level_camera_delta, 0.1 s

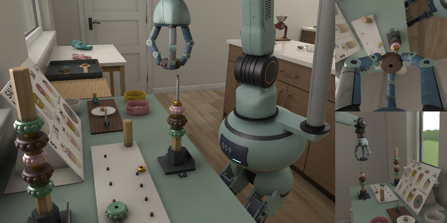R 10 151 730, 0 100 -1, 89 0 -46, 51, tips 0 -33 146, 29 17 146, -29 17 146. Camera 460, 0 37 93, 100 -1 0

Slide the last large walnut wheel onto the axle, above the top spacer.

R516498497500495500485t500512496i484491494m516491494
